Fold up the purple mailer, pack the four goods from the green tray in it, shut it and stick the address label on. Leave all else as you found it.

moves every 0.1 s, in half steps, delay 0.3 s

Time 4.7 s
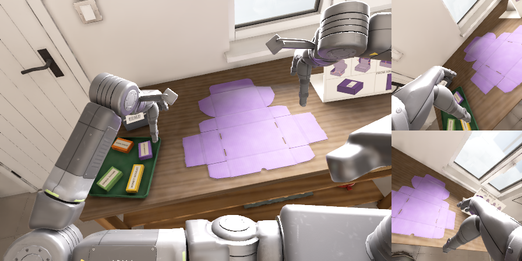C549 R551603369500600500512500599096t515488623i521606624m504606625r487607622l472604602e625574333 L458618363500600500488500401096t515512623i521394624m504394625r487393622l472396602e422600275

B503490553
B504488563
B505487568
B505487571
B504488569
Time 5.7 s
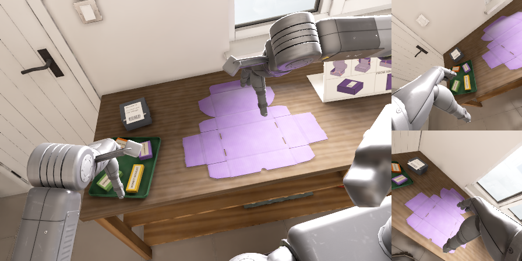C549 R521603363500600500474500596096t515488623i521606624m504606625r487607622l472604602e604574356 L436618322500600500526500403096t515512623i521394624m504394625r487393622l472396602e435600230

hold
hold
hold
hold
hold
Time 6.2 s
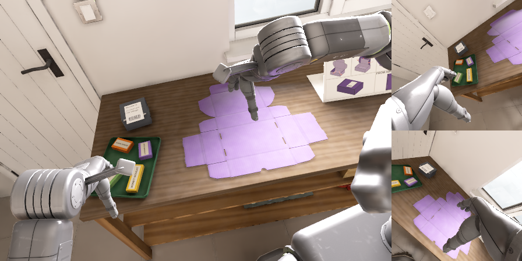C549 R515603360500600500466500594096t515488623i521606624m504606625r487607622l472604602e597574361 L434618313500600500533500406096t515512623i521394624m504394625r487393622l472396602e441600218

hold
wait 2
Rt500498500i500503499m500501500
Rt500492496i500510495m500506497r500503499l500501499
Rt499484491i500518489m500514491r500509495l499506496
Rt501480487i500519487m500517489r500518488l498513490
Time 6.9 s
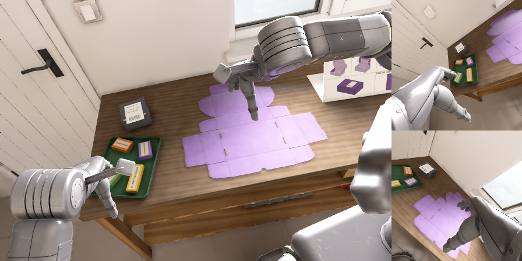C549 R515603360500600500467500594096t515488623i521606624m504606625r487607622l472604602e597574361 L434618313500600500533500406096t515512623i521394624m504394625r487393622l472396602e441600219

Rt501483487i500517486m500517487r500520485l498517486
Rt504490491i500510490m500512490r500514489l498515485
Rt502496495i500505494r500508493l499509490
Rt499499498
Rl499504496
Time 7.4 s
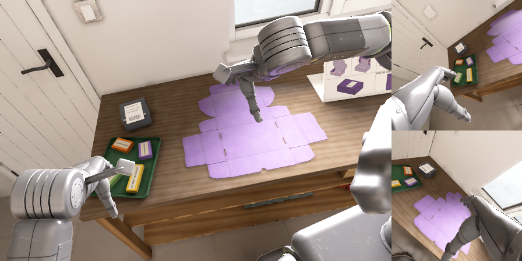C549 R515603360500600500467500594096t515468611i521625613m504623614r487623611l470615594e597574361 L434618313500600500533500406096t515512623i521394624m504394625r487393622l472396602e441600219

Lm500503500
Li498500500m500520498r500513502l500503502
Rl500501499 Li496500500m500547483r501546492l502524507
Li495500500m502556459r502562468l506556494
Li496500500m502541454r502551450l507562465
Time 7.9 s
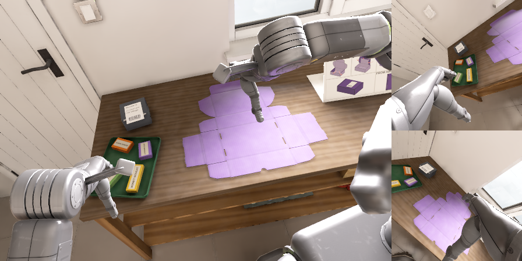C549 R515603360500600500467500594096t515464606i521630607m504630608r487631605l469624584e597574361 L434618313500600500533500406096t515512623i521394624m504394625r487393622l472396602e441600219

Lm502517466r501522455l504540454
Lr501505476l502511463
Lm500501495l500499487
Lr501500498l501500497
Lm500500499r500500498l501500498
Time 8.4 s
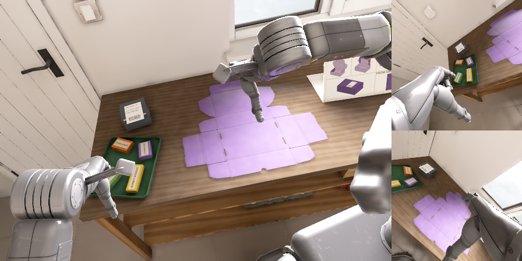C549 R515603360500600500467500594096t515464606i521630607m504630608r487631605l469625583e597574361 L434618313500600500533500406072t515512623i516395624m506456579r490460577l479462576e441600219

R502500499499498503500 Lr500500498
R500504500497496503500 Lr500500498
R497506499494494507500e509504505 Lr500500498l500500499
R495508498491492510500
R495510498490490513500e517506508
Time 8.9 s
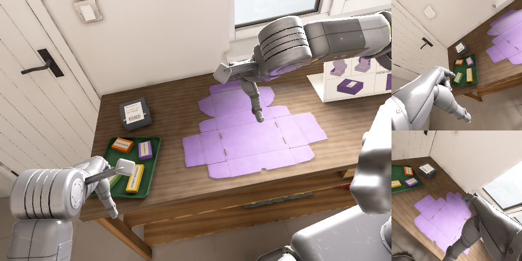C549 R515603360499600499466500594096t515464606i521630607m504630608r487631605l469625583e598574361 L434618313500600500533500406072t515512623i515395624m506456574r490460568l479461561e441600219

R494514496487488514500e520510511
R492516492486486517500e527512512
R492518491483486521500e529518516
R492516486480484524500e536520517
R492514482475484528500e543524519
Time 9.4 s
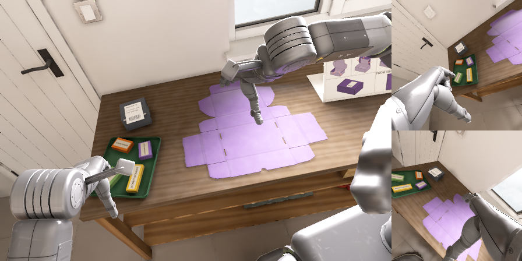C549 R513606359490599490458505591096t515464606i521630607m504630608r487631605l469625583e602576363 L434618313500600500533500406072t515512623i515395624m506456574r490460566l479461560e441600219

R493514475471484530500e543528519
R494510470468484531500e543532519
R492502462461484536500e545534518
R493492453452486540500e547538517
R493478444442490542500e542544517
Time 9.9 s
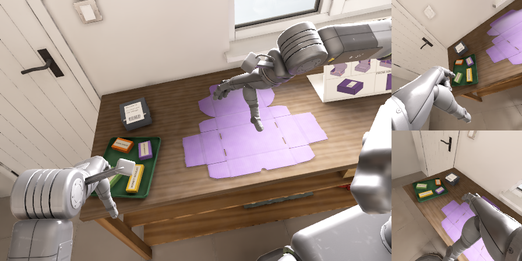C549 R509610354472591469445511582096t515464606i521630607m504630608r487631605l469625583e611581368 L434618313500600500533500406072t515512623i515395624m506456574r490460566l479461560e441600219

R493460438427494542500e533548516
R491436434407498542500e524550516
R490410441387502540500e515552515
R490392461372506531500e505560517
R491384489362506523500e492562517
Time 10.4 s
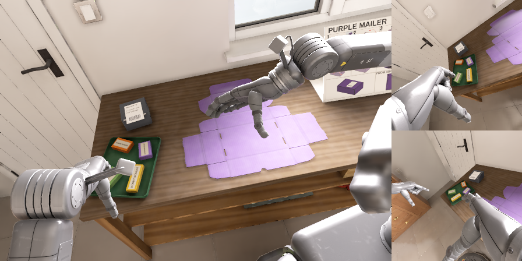C549 R506604339451552430431527567096t515464606i521630607m504630608r487631605l469625583e621591372 L434618313500600500533500406072t515512623i515395624m506456574r490460566l479461560e441601219

R492386517358504513500e482560514
R493392544355502508500e477560512
R493406570353498502500e476560510
R494430592352494501500e475564508
R493456610351492497500
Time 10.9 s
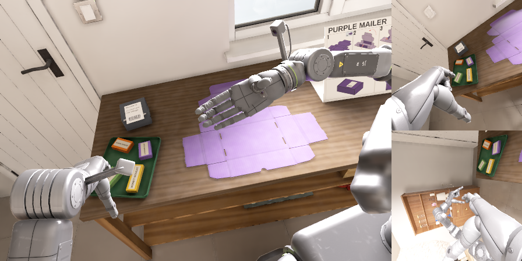C549 R503574335445454431424563517096t515464606i521630607m504630608r487631605l469625583e622604376 L434618313500600500533500406072t515512623i515395624m506456574r490460566l479461560e441600219

R491486620352490494500
R487514621351488492500
R486542615354486491500
R486568604358484489500e478564494
R487590591362484488500e479566492
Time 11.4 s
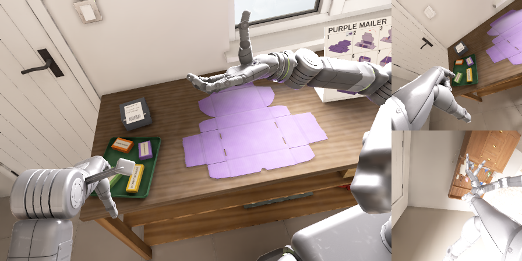C549 R500561364443420520428536441096t515464606i521630607m504630608r487631605l469625583e617619377 L434618313500600500533500406072t515512623i515395624m506456574r490460566l479461560e441600219

R485610572364484487500e480564489
R489624555367486483500e484560489
R496638541368488481500e487560486
R506654530372494475500e496562485
R519662520384500467500e503558481
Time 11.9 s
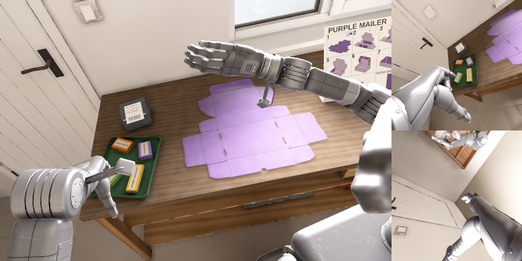C549 R495585389431491572437459434096t515464606i521630607m504630608r487631605l469625583e612634376 L434618313500600500533500406072t515512623i515395624m506456574r490460566l479461560e441600219

R537664515401504462500e510552483
R551656513419508459500e519544483
R562646512437512455500e522536486
R571632513452512453500e523528488
R575620511463510455500e526522489
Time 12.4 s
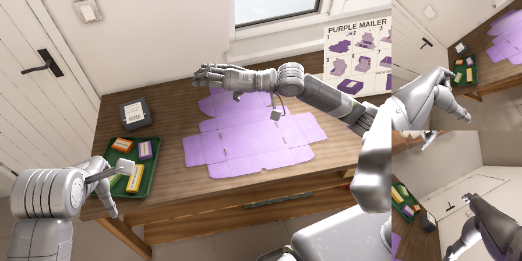C549 R499627394439569539423437490096t515464606i521630607m504630608r487631605l469625583e612649372 L434618313500600500533500406072t515512623i515395624m506456574r490460566l479461560e441600219

R576604511471510458500e527518491
R576592509476510460500e525514492
R572580506480508465500e523512492
R567566504485506470500e521510493
R559552501486506473500e515508494
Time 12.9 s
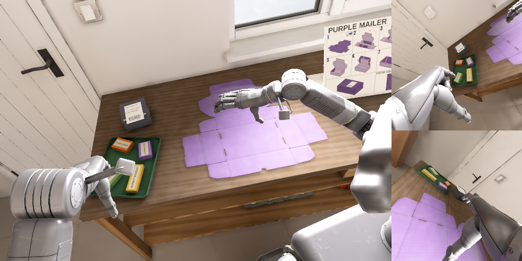C549 R518659396473595513406471516096t515464606i521630607m504630608r487631605l469625583e619656369 L434618313500600500533500406072t515512623i515395624m506456574r490460566l479461560e441600219

R548540501490504478500e511506495
R537528499493502483500e507504497
R525518498495502489500
R514508498
R506502499
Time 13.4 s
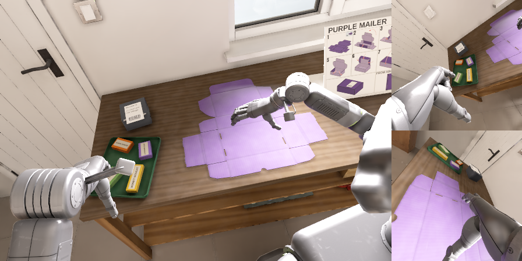C549 R533673396496600502403496523096t515464606i521630607m504630608r487631605l469625583e624659367 L434618313500600500533500406072t515512623i515395624m506456574r490460566l479461560e441600219

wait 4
R504496498
hold
hold
hold
R503502501 L522512510502512499500t500496501i500509501
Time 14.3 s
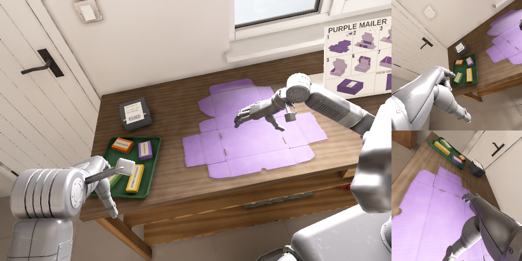C549 R535675396500600500403500524096t515464606i521630607m504630608r487631605l469625583e625659366 L434618313500600500533500406072t515512623i515395624m506456574r490460566l479461560e441600219

R503506501 L542528521502524499500t500490501i500515501
R501512502499500498500 L563544534504536498500t500489501i500516497
R499514503 L572550541506542498500t500488500i500514490
R499516503 L578558545506546498500t500490495i501513483
R499520503 L581560546506548498500t500488488
R501522502 L583562547506550499500t500488483i500503492
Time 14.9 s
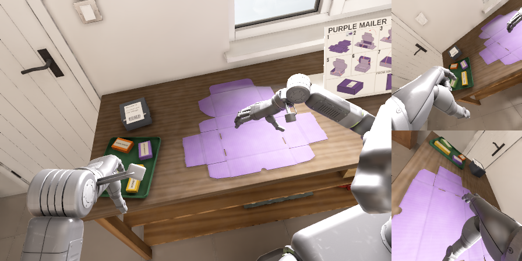C549 R536677397500600500403500524096t515464606i521630607m504630608r487631605l469625583e625660366 L440623317501600501520501402056t515504624i515409624m506456574r490460566l479461560e439603220

R500524500 L585560546507550497500t500492489i499499500
R502524499 L586562548507550497500t500494499i501506498m500500499r500500499l500499499
R502526499 L583560547507550497500t500500499i500501500m501500500r500499500
R502524499 L583562547506550498500t500497499i500503499r500500499
R502522499 L583560547506550498500t500500495i499497500m500500501r500500501l500500501
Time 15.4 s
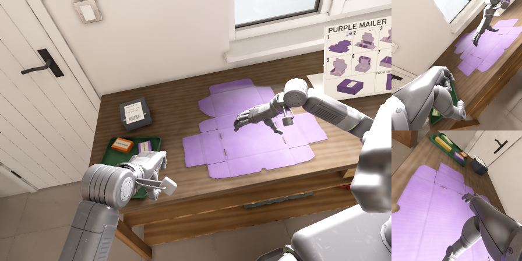C549 R535682397501600500403501524096t515464606i521630607m504630608r487631605l469625583e625662365 L460638329504600505479506402032t516486609i516422608m506456574r490460566l479461560e433614231

R502518499 L584562549506550498500i500498500
R502516499 L583560547508550499500t500501498
R502512499 L581560546508548499500
R504510498 L577556541506546498500r500500499
L566548537504540498500
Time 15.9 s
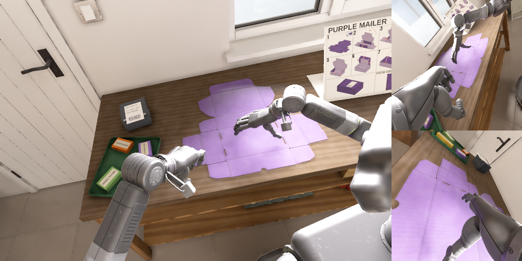C549 R535688397501600500403501524096t515464606i521630607m504630608r487631605l469625583e626664363 L480654341509599507441511420029t516483607i516423607m506456574r490460566l479461560e430635253

L554538529504532498500
L533520516504518500500
hold
L502498499
L499498498500500500500
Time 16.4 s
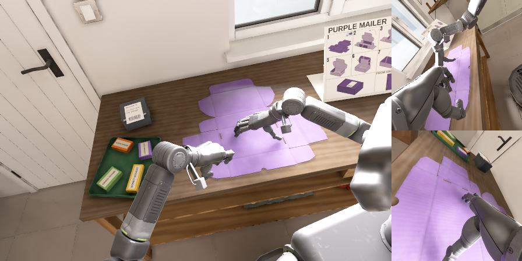C549 R535691397501600500403501524096t515464606i521630607m504630608r487631605l469625583e626665363 L497667351513599507416515447029t516484607i516423608m506456575r490460566l478461560e436651273

hold
hold
R499500498
R499504498
R502508499
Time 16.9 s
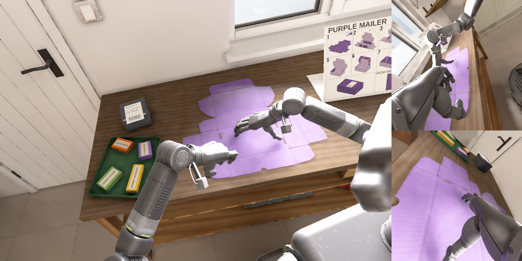C549 R535691397501600500403501524096t515464606i521630607m504630608r487631605l469625583e626665363 L498668352513599508415515450029t516484607i516423608m506456575r490460566l478461560e437652275

R502510499
R502512499
R502498499
hold
hold
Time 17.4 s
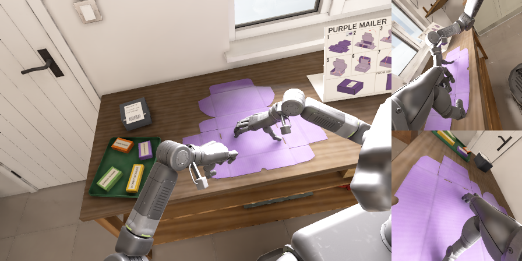C549 R535692397500600500403500524096t515464606i521630607m504630608r487631605l469625583e626666362 L498668352513599508415516450029t516484607i516423608m506456575r490460566l478461560e437652275

hold
hold
hold
R501504497
R501512497 L502500499
R503520497 L504508498
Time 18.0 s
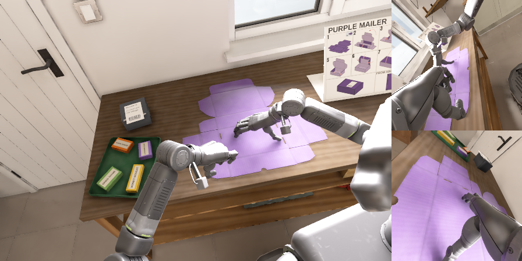C549 R535692397500600500403500524096t515464606i521630607m504631608r487631605l469625583e626666362 L498668352513599508415516450029t516484607i516423608m506456575r490460566l478461560e437652275

R504524498497498499500 L504520500
R508522492497490497500m501499502 L505534502
R514522487498482496500 L508546503
R524520479498472496500m502497503 L510550502
R528520475499466498500t499501502m503495505 L510548502
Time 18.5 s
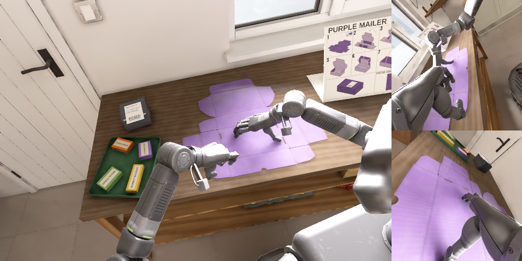C549 R535693397498600500403498523096t515463605i521630607m503632606r487631605l469625583e626667362 L499671352513599508415516450029t516484607i516423608m506456575r490460566l478461560e437653275

R530520474499466498500i501498501m504493505 L510538502
R525520478497472499500m504492505 L507528501
R520520487497482499500t499501502m504491506 L504514500
Ri501498502m504490506
Rt499502501m504489506 L503498501
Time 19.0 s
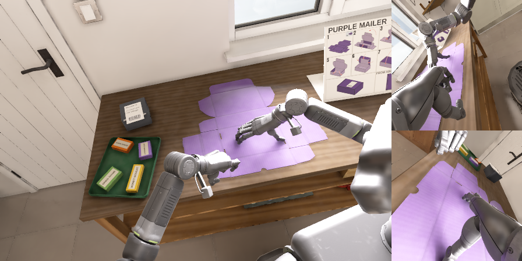C549 R538693393499600501400499502096t515463606i521631606m502635606r487631605l469625583e629666362 L500682352513599508415516450029t516484607i516423608m506456575r490460566l478461560e439657273

Rm504488506
Rm504487506
Rt498502502
Rm503487506
Rm503487507 L504496500
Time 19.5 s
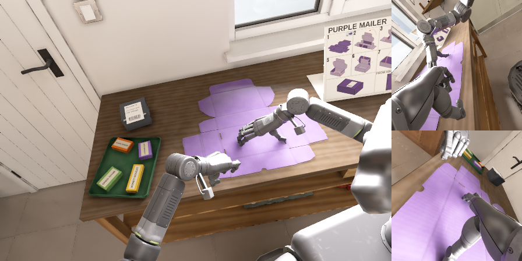C549 R539693392499600501400499497096t516463605i521630607m504634606r487631605l469625583e630666362 L501684352513599508415516450029t516484607i516423608m506456575r490460566l478461560e439658272

Rm502487507
Rm502487507
Rm502487507
hold
Rt499503503m501487507
R513522494498494494500
R520522491498486494500i500500499
R527522486498476494500i500501499
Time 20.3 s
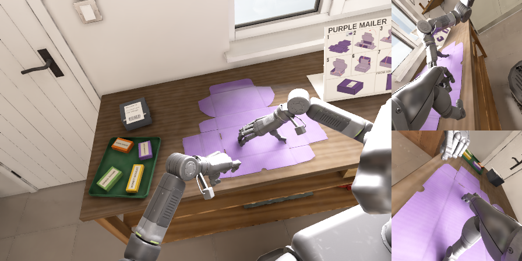C549 R539693392498600501400498497096t515463606i521629608m505631608r487631605l469625583e630666362 L501683352513599508415516450029t516484607i516423608m506456575r490460566l478461560e439658273

R534522483498466496500 L501498502
R535524480498464496500m504487507
R532524484498468494500m505487506
R526524489498476494500t498503502
R518524492 L501500502
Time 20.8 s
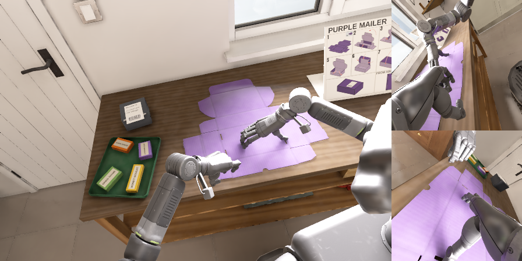C549 R542692390498600501401498484096t515464606i522630607m502630608r487631605l469625583e631665362 L501684353513599508415516450029t516484607i516423608m506456575r490460566l478461560e439658273

Rm506488506
R511524495m506489506
hold
R511524495499494494500t498503503m507489506
R513524494499490494500m507489506
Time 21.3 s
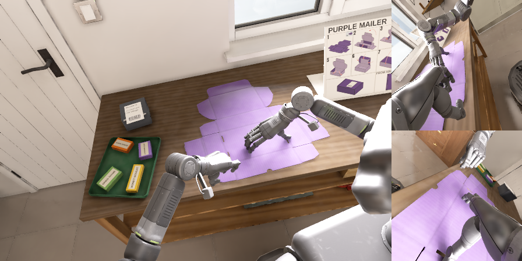C549 R545692388497600500405498470096t515463606i522630607m502629608r487631605l469625583e633664362 L501684353513599508415516450029t516484607i516423608m506456575r490460566l478461560e439658273

R517524493499484494500m507490506
R522524490499476494500
R526524489499472494500 L504498498
R524524490498472494500
R520524491498476494500
L503500501
